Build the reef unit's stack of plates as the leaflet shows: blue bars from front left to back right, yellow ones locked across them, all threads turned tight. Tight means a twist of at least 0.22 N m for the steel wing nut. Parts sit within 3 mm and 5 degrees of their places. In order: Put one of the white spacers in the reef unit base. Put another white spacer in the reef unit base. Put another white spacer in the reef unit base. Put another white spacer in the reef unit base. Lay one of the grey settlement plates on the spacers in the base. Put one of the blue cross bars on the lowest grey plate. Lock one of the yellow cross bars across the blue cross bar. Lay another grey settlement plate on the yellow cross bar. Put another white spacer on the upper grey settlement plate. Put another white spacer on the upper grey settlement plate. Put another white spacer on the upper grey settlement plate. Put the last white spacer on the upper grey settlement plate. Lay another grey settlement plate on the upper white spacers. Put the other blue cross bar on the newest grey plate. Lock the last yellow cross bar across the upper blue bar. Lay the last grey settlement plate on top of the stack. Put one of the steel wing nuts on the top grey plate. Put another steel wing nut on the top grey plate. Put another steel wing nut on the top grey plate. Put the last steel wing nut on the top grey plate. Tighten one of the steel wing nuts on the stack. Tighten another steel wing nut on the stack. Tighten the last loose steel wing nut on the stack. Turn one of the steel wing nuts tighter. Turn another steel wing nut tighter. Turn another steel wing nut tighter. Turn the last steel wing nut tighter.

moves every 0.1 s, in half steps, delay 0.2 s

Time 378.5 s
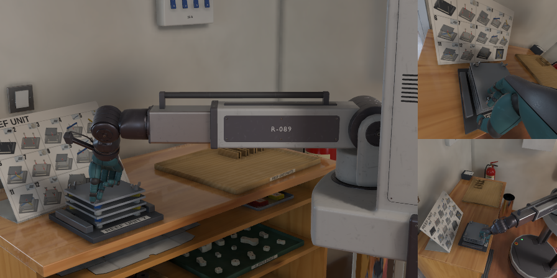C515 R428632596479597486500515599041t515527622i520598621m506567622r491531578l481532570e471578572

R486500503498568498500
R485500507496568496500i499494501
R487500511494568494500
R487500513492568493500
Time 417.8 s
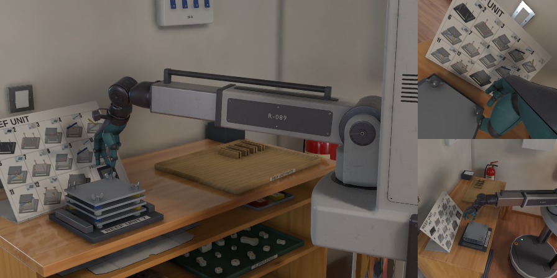C515 R429625647512599491430514570039t515527622i525593622m507568622r491531578l481532570e471570620

R515504509510404501500
R515504509512404501500
R515504509512404503500
R517506509510404501500
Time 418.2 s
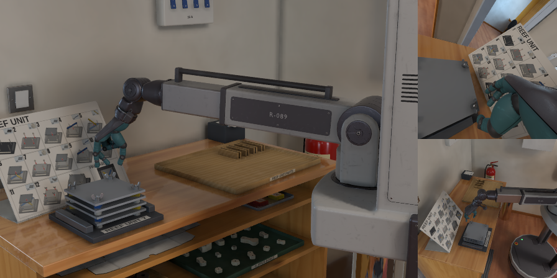C515 R432626649513599509401513506039t515527622i525593622m507568622r491531578l481532570e478570631

R515506509510412501500
R513506509508420501500
R512506507506442500500
R510508505504462500500
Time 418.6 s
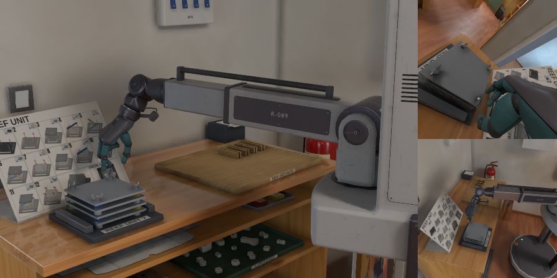C515 R434627652500597523419514443039t515527622i525593622m507568622r491531578l481532570e480571641

R506506500500480498500
hold
R502502500500500500500
hold
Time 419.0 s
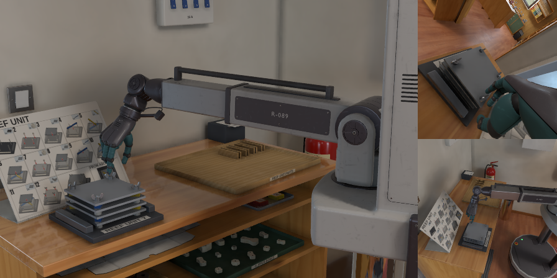C515 R435628653494597525436516425039t515527622i525593622m507568622r491531578l481532570e478572647

hold
R500508500500504500500
R498516500500506500500
R500518498
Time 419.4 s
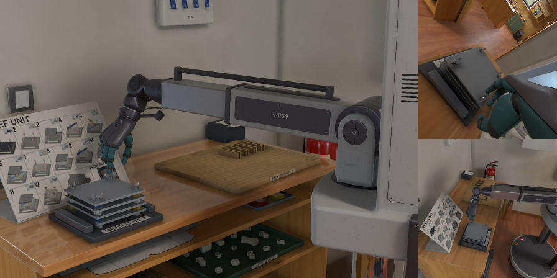C515 R435628653494597525436516425039t515527622i525593622m507568622r491531578l481532570e478572647

R502518498500506500500
R506512494498530500500
R511504491496554498500
R511500487494564496500
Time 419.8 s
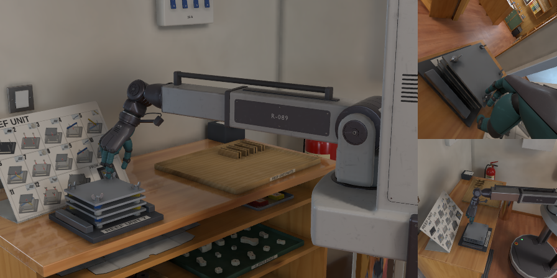C515 R435632652497597525431516430039t515527622i525593622m507568622r491531578l481532570e478575646

R507500486492568497500
R505500486492568497500
R505500486490566497500
R503500486488568499500i498502500
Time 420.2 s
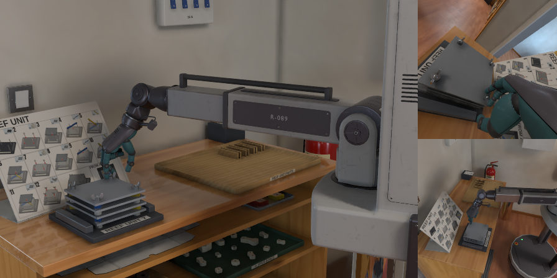C515 R437632650509598520408516464039t515527622i525593622m507568622r491531578l481532570e482576637

R501500486488568501500m500499500
R501500488488568503500i497503500
R499500488488568503500
R497502488488568505500
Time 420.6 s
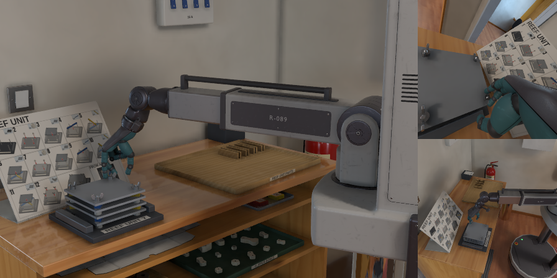C515 R437632646517599503403516518039t515527622i528592622m506569623r491531578l481532570e483576629

R497502488487570507500m501498500
R497500490489568509500i496505499
R495502490489568509500
R493502491491570511500
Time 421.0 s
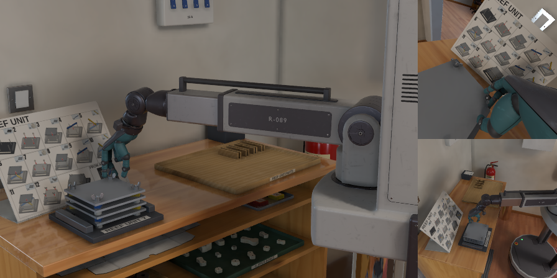C515 R436632642510599487423516562038t515527622i528591622m505569623r491531578l481532570e482576622

R493502491493570512500m501497499
R491502491495570510500
R488502493497570510500i495506499
R488502495497570510500
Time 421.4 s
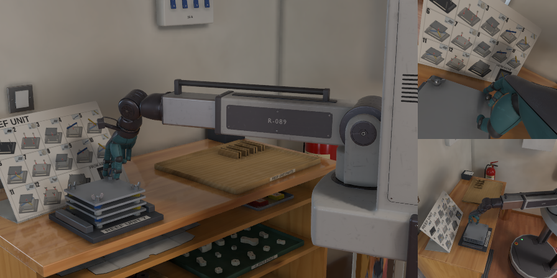C515 R433632640494598481462515591038t515527622i530591622m504569623r491531578l481532570e479577615

R488502497497566508500i494507498
R492502499500542506500i493508498
Ri492510498m503494499
R502502500m503492499
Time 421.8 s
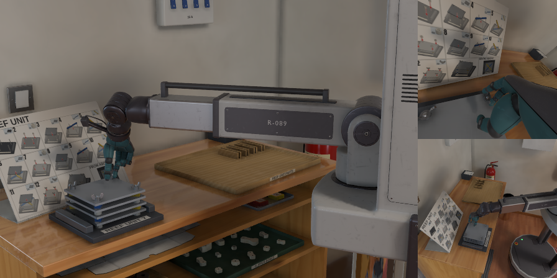C515 R430632639481597487506515599039t515527622i532589623m503572622r491531578l481532570e470577608

hold
R496502498498506502500i497496501m502498500
R490502497498524502500
R486502495500544502500i500496501
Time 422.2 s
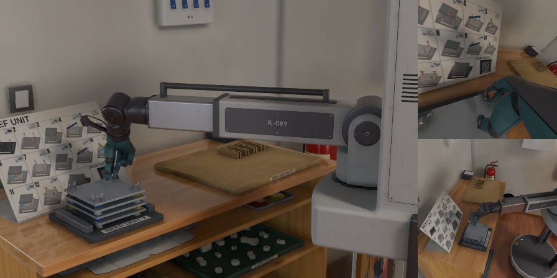C515 R430632640479597488511514598042t515527622i524598621m505569623r491531578l481532570e470577608

R482502497500554502500m501498500
R480502499498552502500
R484502499498532500500
hold
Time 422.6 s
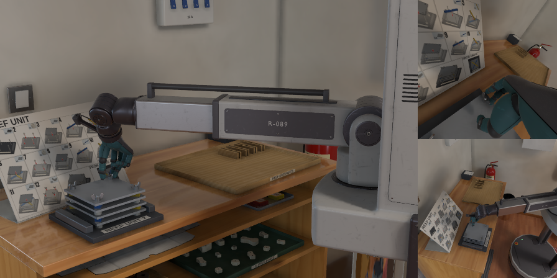C515 R428632640476597496543514589042t515527622i524594622m505574624r491531578l481532570e462577606

R494502498498500502500
hold
R496504496498492502500
R500504496498470502500
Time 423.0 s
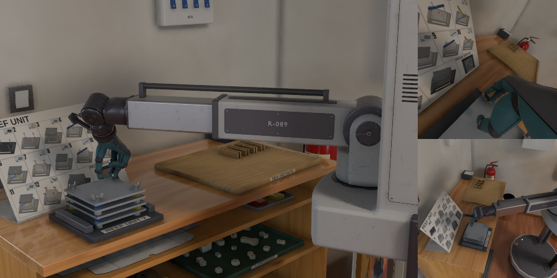C515 R427632640476597499552514584044t515527622i524594622m505577624r491531578l481532570e456577606

R506502494498446502500
R510502495498436500500
R512502497498438500500
R508494499498460502500
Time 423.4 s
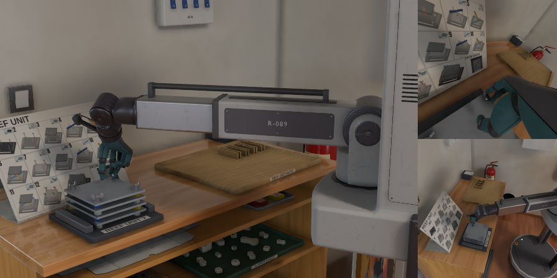C515 R429632640478597492528515595043t515527622i524594622m505575624r491531578l481532570e462577606

R502484496500484502500i500499500
R498468498500492500500i501498500
R498456498500484500500
R500468504502456498500i500499500
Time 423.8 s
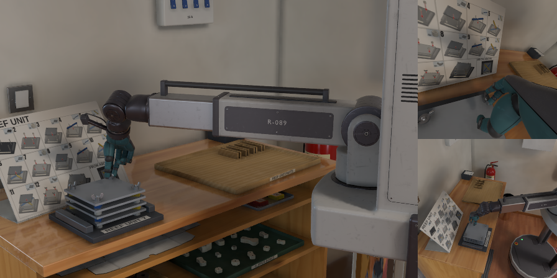C515 R430630640481597486506515599043t515527622i524595622m506574624r491531578l481532570e470576608

R499486512504428494500
R499498516507412492500
R499500516509406493500
R499500516508404495500
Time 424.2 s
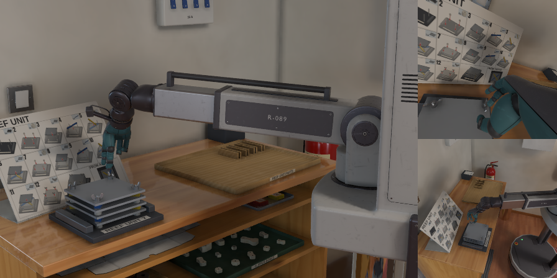C515 R429624640488598483476514596039t515527622i524592622m506568623r491531578l481532570e474571612

R499500516506404494500
R499500516509402493500
R497500514509402493500
R499502512508402497500
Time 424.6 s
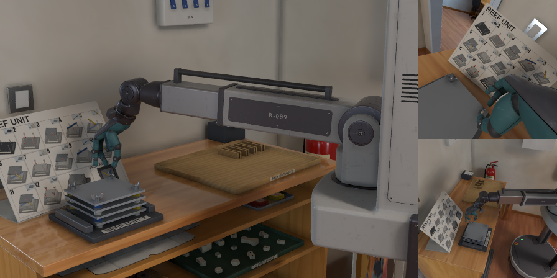C515 R429625644508599488414513550039t515527622i524593622m506568623r491531578l481532570e478570624

R501502514506404500500
R501502514508402503500
R503504512508402507500
R505504514505402508500
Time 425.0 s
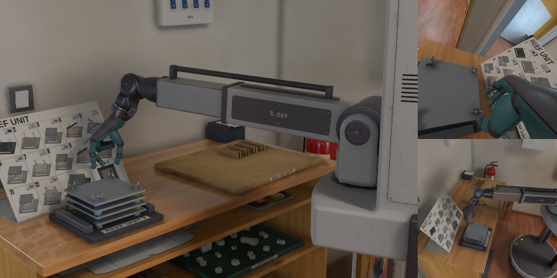C515 R429625647515599502402515489039t515527622i524593622m506568623r491531578l481532570e475569638

R505504514505402510500
R503506514505402510500
R505506516507404509500
R503504514507412509500
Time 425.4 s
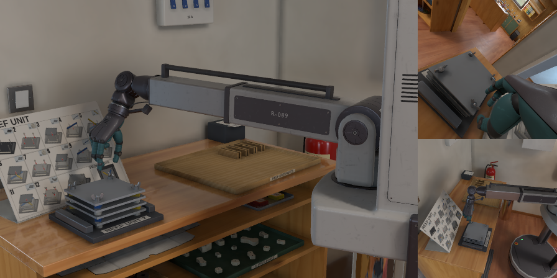C515 R429626650502599514434512426039t515527622i524593622m506568623r491531578l481532570e469570650

R503504512506420506500
R503508510504440504500
R503510508502462502500
R502506504500480500500
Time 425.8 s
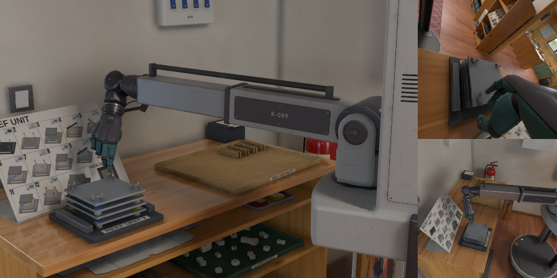C515 R428627654484598515499515401039t515527622i524593622m506568623r491531578l481532570e459570657

hold
hold
hold
Ri497500500
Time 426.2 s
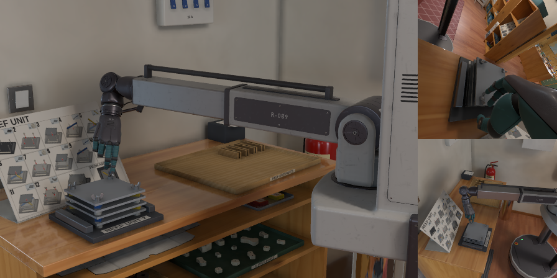C515 R428628654481597513512515402039t515527622i524593622m506568623r491531578l481532570e456571658

hold
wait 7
R498508500502472498500
R496518500504448494500
R496520500502462496500
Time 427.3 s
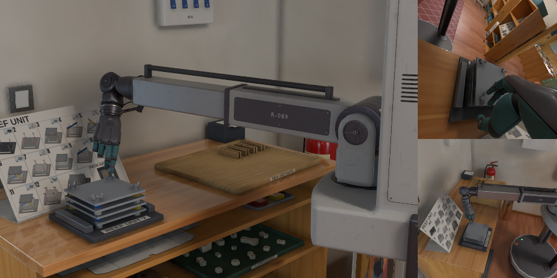C515 R428628654482597513512515402039t515527622i521593622m506568623r491531578l481532570e456571658

R500522500502490498500i500496501
R508522503502526504500i500492501
R514520503499554508500i499492501
R518520503499566508500i497492501
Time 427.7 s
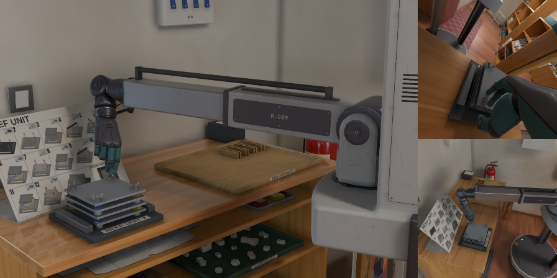C515 R428630654481598509536515408038t515527622i521591622m506567622r491531578l481532570e449573658

R518518501502570506500i493494500
R516512497504570506500i492495500
R513508493504568506500i492500499
R509504491502570504500i492508498
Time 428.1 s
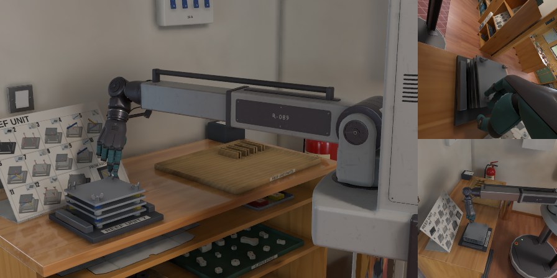C515 R432632654483597516493515401033t515527622i524587623m506563621r491531578l481532570e463575657

R505504490502568504500i491514496
R498504494502546504500i492514496
Ri492516496
Ri492519495
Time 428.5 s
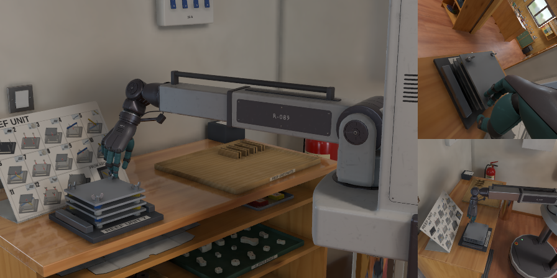C515 R436632653491597524448516416034t515527622i524583624m506568623r491531578l481532570e476576649

Ri492518496
R488504501502502502500i492517496
R482504505502476502500i492514497
R475504508502446502500i492511498
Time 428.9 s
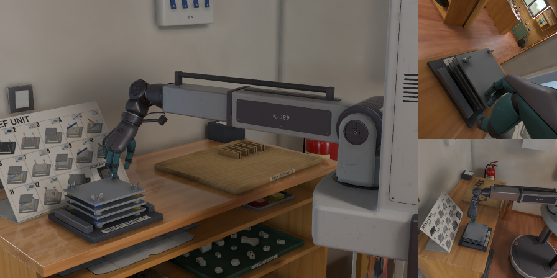C515 R437632653492597524444516419034t515527622i524584623m506568623r491531578l481532570e477576648

R473502510502434500500i492506499
R475502508502436498500i492502500
R482496503500462500500i492498500
R490486497500490500500i492495500
